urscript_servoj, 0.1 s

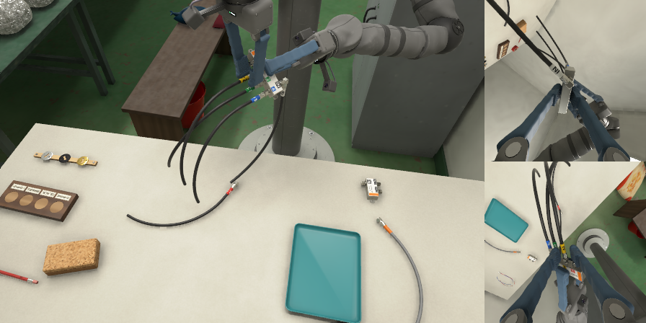R joints 96 6 -69 43 136 -141 -47, 668 -78 316, -4 4 -100, -65 -76 0, 21. L joints 46 29 -59 110 -8 -29 22, 637 -48 305, 75 -65 12, 35 54 77, 16. Camera 1228 13 753, -61 -13 -78, -16 99 -4
servoj([1.6731, 0.1065, -1.2129, 0.7547, 2.3771, -2.4533, -0.8260]) # right
rq_move(213) # right
servoj([0.8008, 0.5094, -1.0244, 1.9209, -0.1326, -0.5095, 0.3916]) # left
rq_move(221) # left

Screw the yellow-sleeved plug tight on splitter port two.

servoj([1.6889, 0.0254, -1.1840, 0.5169, 2.4548, -2.5224, -0.9212]) # right
rq_move(212) # right
servoj([0.7079, 0.4483, -0.9128, 1.9204, -0.0550, -0.4842, 0.5311]) # left
rq_move(255) # left
